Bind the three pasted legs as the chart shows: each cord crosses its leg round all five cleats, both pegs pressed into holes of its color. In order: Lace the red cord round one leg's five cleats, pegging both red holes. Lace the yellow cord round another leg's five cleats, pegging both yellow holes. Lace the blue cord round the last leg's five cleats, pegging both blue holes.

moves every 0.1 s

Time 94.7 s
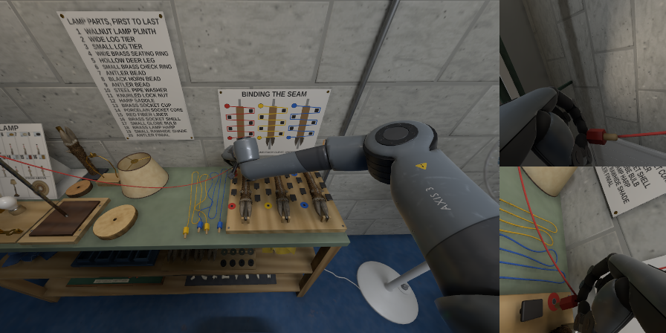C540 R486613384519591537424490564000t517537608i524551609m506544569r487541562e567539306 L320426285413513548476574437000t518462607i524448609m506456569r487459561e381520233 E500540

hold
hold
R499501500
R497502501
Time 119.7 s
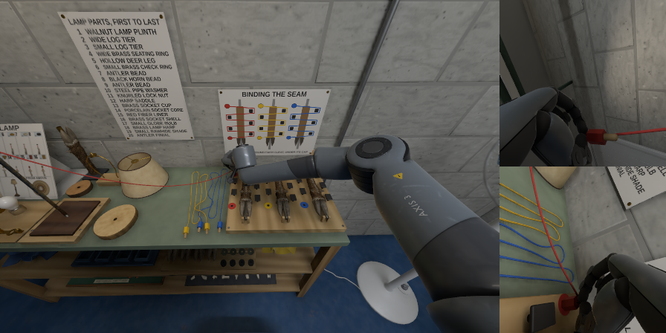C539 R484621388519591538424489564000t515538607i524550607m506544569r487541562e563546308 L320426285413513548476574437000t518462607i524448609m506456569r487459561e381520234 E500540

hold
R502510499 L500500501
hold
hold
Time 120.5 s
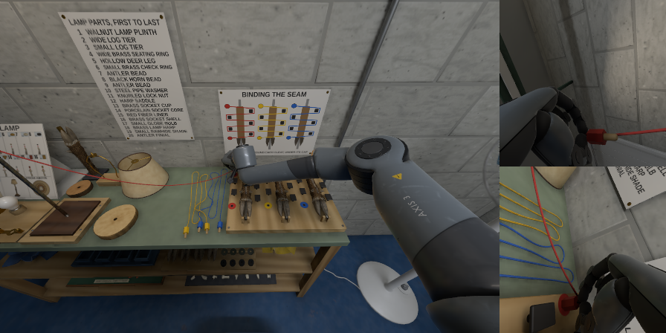C539 R484622389519591538424489564000t515538607i524550607m506544569r487541562e563547308 L320426285413513548476574437000t518462607i524448609m506456569r487459561e381520234 E500540

R504514500
R504514501 L501500504
R503514501
R502514501
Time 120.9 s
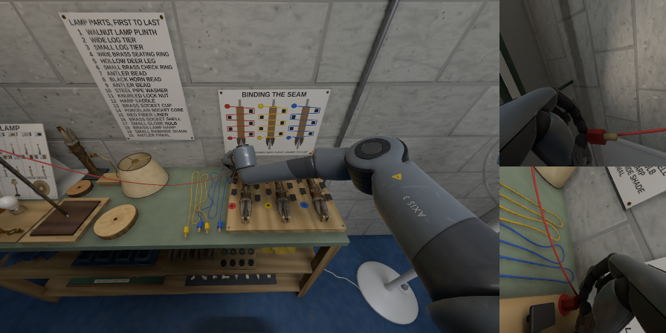C539 R484622389519591538424489564000t515538607i524549607m506544569r487541562e562547308 L320426285413513548476574437000t518462607i524448609m506456569r487459561e381520234 E500540

R501514500
R501514498
R502514497
R502515496 L500501503
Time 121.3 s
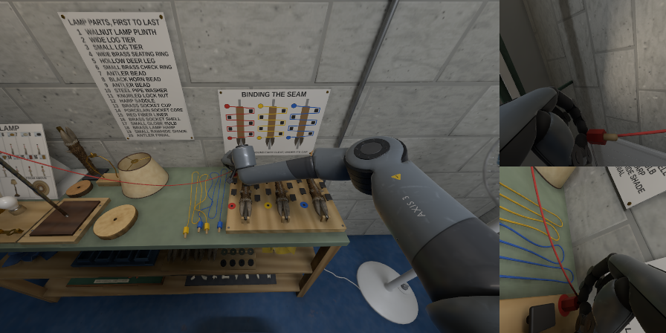C539 R483622389519591538424489564000t515538607i524549606m506544569r487541562e562547308 L320426285413513548476574437000t518462607i524448609m506456569r487459561e381520234 E500540

R503515496
R504515497
L500500502
R503515499
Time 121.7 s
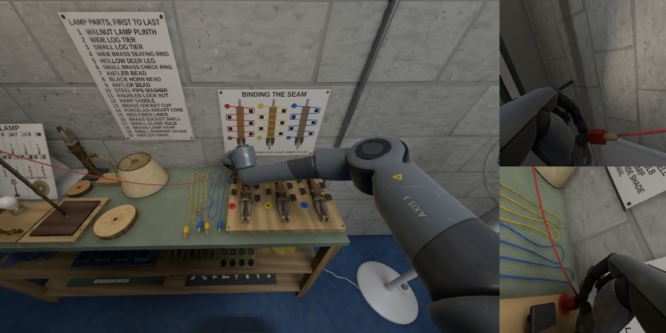C539 R484622389519591538424489564000t515538607i524550607m506544569r487541562e563547308 L320426285413513548476574437000t518462607i524448609m506456569r487459561e381520234 E500540

R502515499
hold
L500501504
R503515499 L500501505
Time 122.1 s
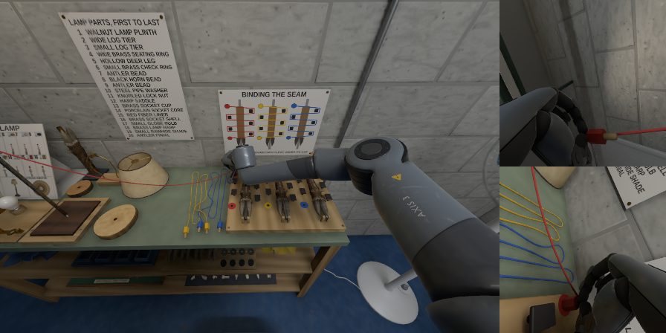C539 R484622389519591538424489564000t515538607i524549606m506544569r487541562e562547308 L320426285413513548476574437000t518462607i524448609m506456569r487459561e381520234 E500540

L500501504
hold
hold
hold
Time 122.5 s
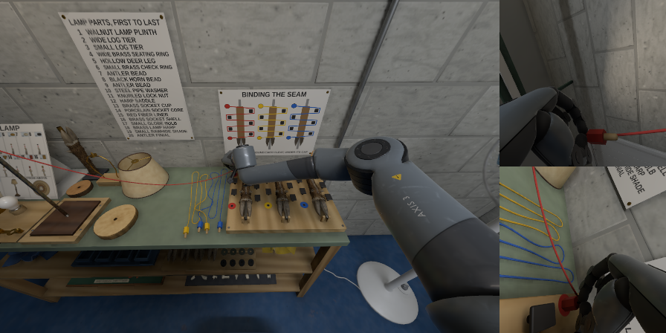C539 R484622389519591538424489564000t515538607i524549606m506544569r487541562e562547308 L320426285413513548476574437000t518462607i524448609m506456569r487459561e381520234 E500540

hold
hold
hold
hold
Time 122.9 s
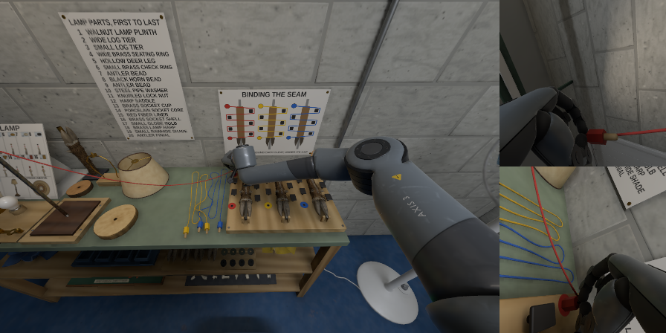C539 R484622389519591538424489564000t515538607i524549606m506544569r487541562e562547308 L320426285413513548476574437000t518462607i524448609m506456569r487459561e381520234 E500540

hold
hold
R505516499
R507516500
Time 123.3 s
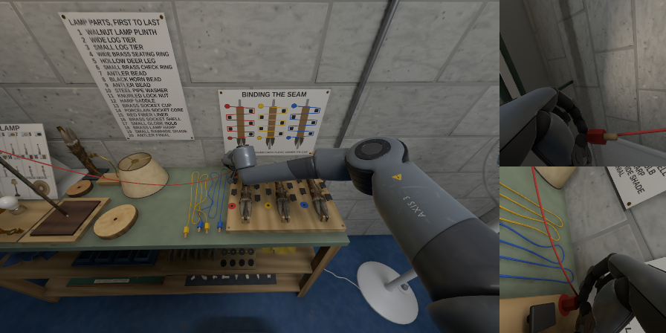C539 R484622389519591538424489564000t515538607i524550606m506544569r487541562e563547308 L320426285413513548476574437000t518462607i524448609m506456569r487459561e381520234 E500540

L501500504
hold
R505516501
R503517502
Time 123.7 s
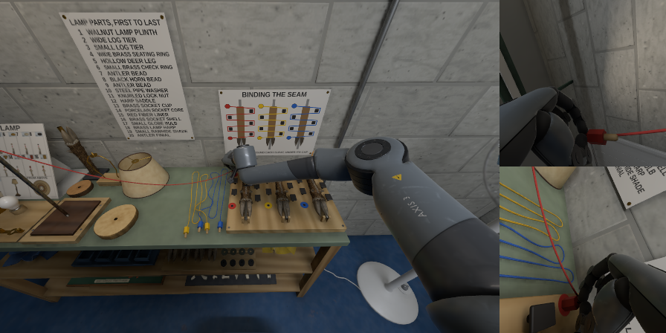C539 R484622389519591538424489564000t515538607i524549606m506544569r487541562e563547308 L320426285413513548476574437000t518462607i524448609m506456569r487459561e381520234 E500540

R502517502
R501517501 L500501505
R500517499
R501517497
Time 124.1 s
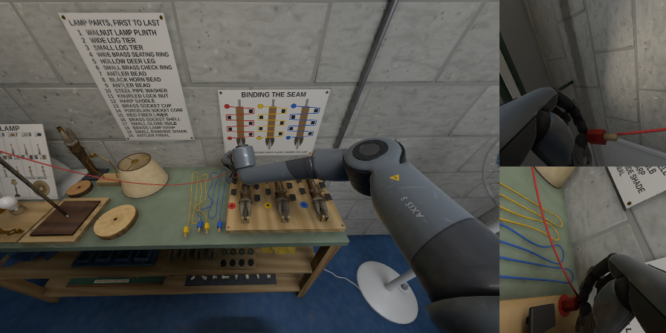C539 R483622389519591538424489564000t515537607i524549606m506544569r487541562e562548308 L320426285413513548476574437000t518462607i524448609m506456569r487459561e381520234 E500540

R501517495 L499501504
R503517494
R504517495499499499500 L499501502
R505518497
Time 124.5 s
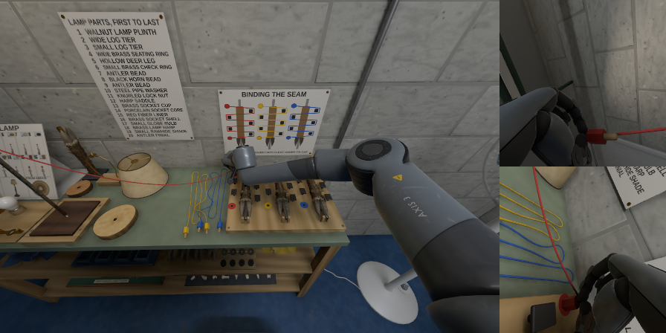C539 R484622389519590538424488564000t515538607i524550606m506544569r487541562e563547308 L320426285413513548476574437000t518462607i524448609m506456569r487459561e381520234 E500540

R503518498
R502518499
R502518499 L501501505
hold
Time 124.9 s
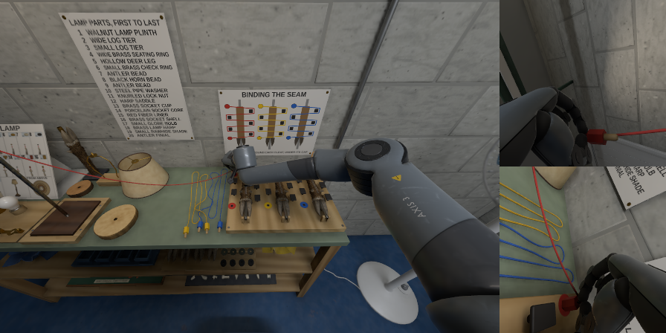C539 R484622389518590538424488564000t515538607i524550606m506544569r487541562e563548308 L320426285413513548476574437000t518462607i524448609m506456569r487459561e381520234 E500540

R503518499 L500501506
hold
hold
hold
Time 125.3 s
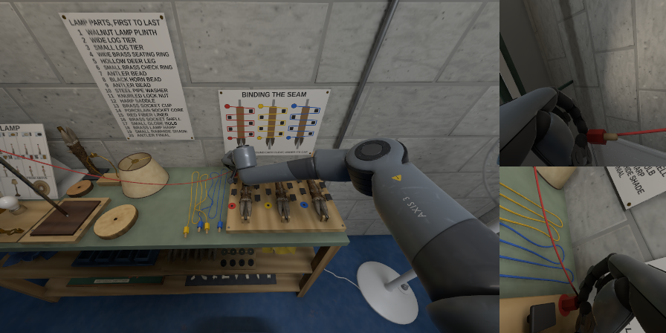C539 R484622389518590538424488564000t515538607i524549606m506544569r487541562e563548308 L320426285413513548476574437000t518462607i524448609m506456569r487459561e381520234 E500540

hold
hold
hold
hold
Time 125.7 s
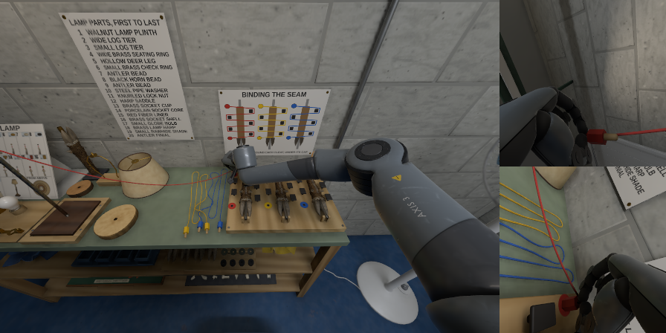C539 R484622389518590538424488564000t515538607i524549606m506544569r487541562e563548308 L320426285413513548476574437000t518462607i524448609m506456569r487459561e381520234 E500540

hold
hold
R505517499e499503500
R507516500
hold
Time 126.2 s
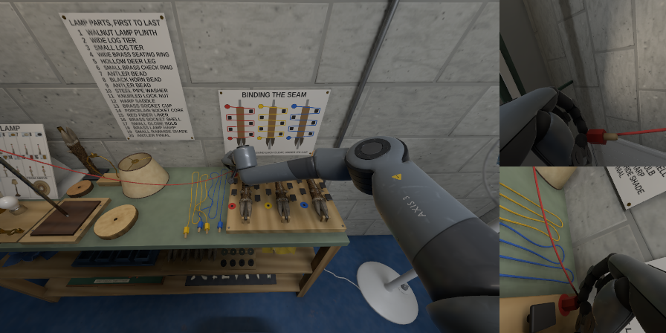C539 R484622389518591538424489564000t515538607i524550606m506544569r487541562e563547308 L320427285413513548476574437000t518462607i524448609m506456569r487459561e381520235 E500540

hold
R505517501
R503517502
R502517502
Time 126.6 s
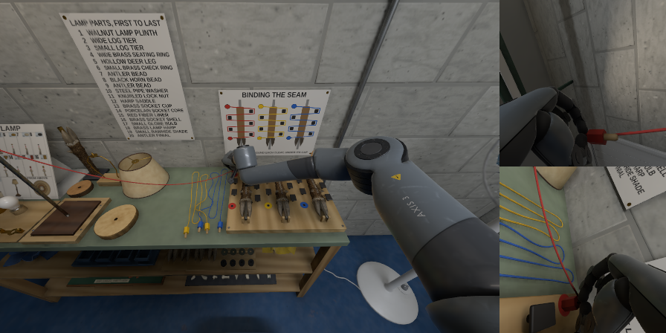C539 R484622390518591538424489564000t515538607i524549606m506544569r487541562e562547308 L320427285413513548476574437000t518462607i524448609m506456569r487459561e381520235 E500540

R501517501
R501517499
R501517497
R501517495 L500501504
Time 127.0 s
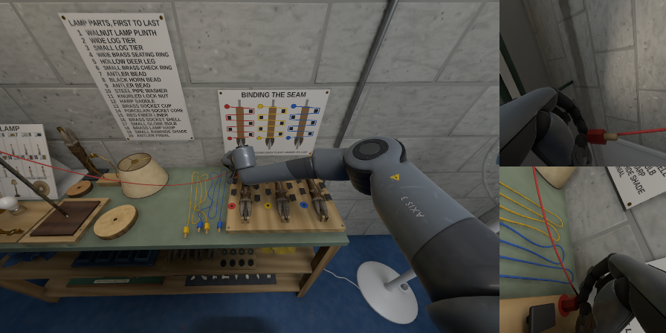C539 R483622389519590538424489564000t515537607i524549606m506544569r487541562e562547308 L320427285413513548476574437000t518462607i524448609m506456569r487459561e380520235 E500540

R503517495
R504518495 L499501502
R505518496
R504518498 L500500503
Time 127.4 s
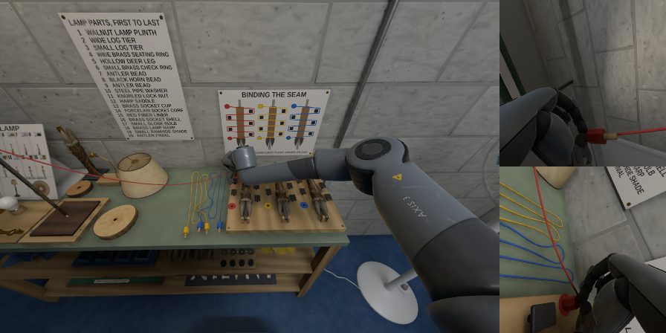C539 R484622389518590539424488564000t515539607i524550606m506544569r487541562e563547308 L320427285413513548476574437000t518462607i524448609m506456569r487459561e381520235 E500540

R502518499
R502518499
R503518499 L501501506
hold
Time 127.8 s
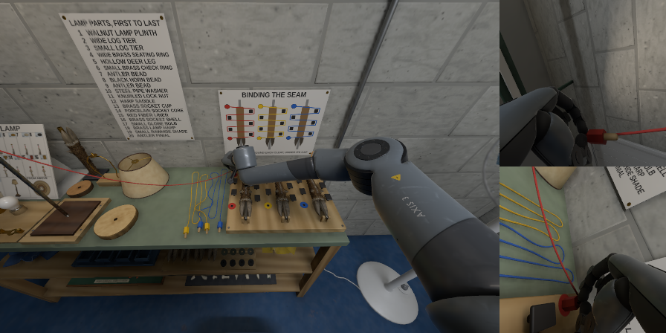C539 R484622389518590538424488564000t515538607i524549606m506544569r487541562e562547308 L320426285413513548476574437000t518462607i524448609m506456569r487459561e380520235 E500540

L500501505
hold
hold
hold
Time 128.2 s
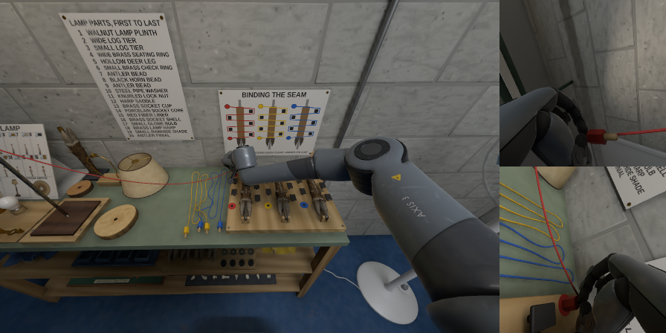C539 R484622389518590538424488564000t515538607i524549606m506544569r487541562e562547308 L320426285413513548476574437000t518462607i524448609m506456569r487459561e381520235 E500540

hold
hold
hold
hold
